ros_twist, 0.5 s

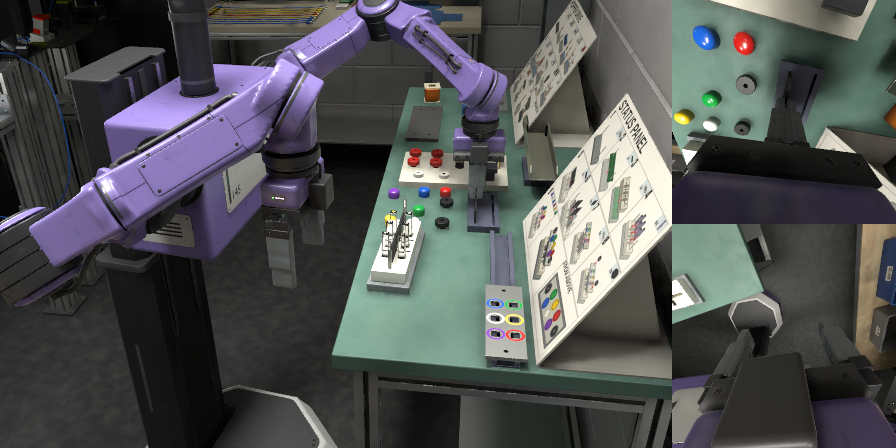R 361 -339 202, 0 0 -100, 0 -100 0, 94. L 517 206 46, 0 0 -100, 99 16 0, 2. Camera 662 -1039 672, -29 82 -49, 95 31 -4

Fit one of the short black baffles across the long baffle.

right_twist: {linear: {x: 0.000, y: 0.000, z: 0.000}, angular: {x: 0.00, y: 0.00, z: 0.00}}
right_gripper: {position: 0.094}
left_twist: {linear: {x: -0.014, y: -0.029, z: 0.105}, angular: {x: 0.00, y: 0.00, z: 0.21}}
left_gripper: {position: 0.000}
